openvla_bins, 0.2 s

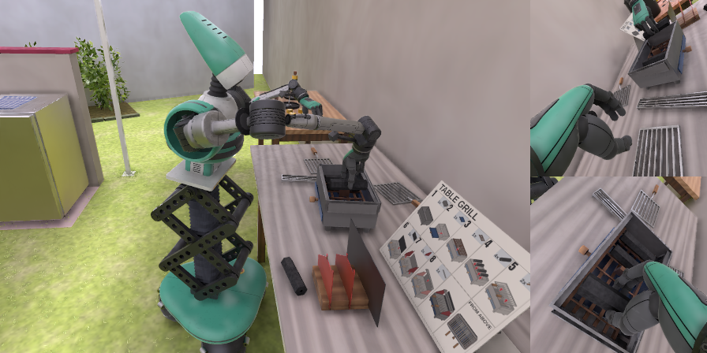R 287 24 1152, -3 98 21, -3 -21 98, 27, tips 16 26 124, 24 68 125, 6 68 125, -10 42 56, -22 42 51. L 228 -245 1592, 20 96 19, -53 -5 85, 32, tips 15 -23 124, 24 -70 125, 6 -70 126, -10 -41 66, -22 -39 60. Base. Camera 709, 2 -89 -45

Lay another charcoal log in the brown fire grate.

134 133 129 128 137 131 32 128 128 128 128 128 128 128 128 128 128 128 128 128 128 128 128 128 128 128 128 128 86 128 128 128 128 128 128 128 128 128 128 128 128 128 128 128 128 128 128
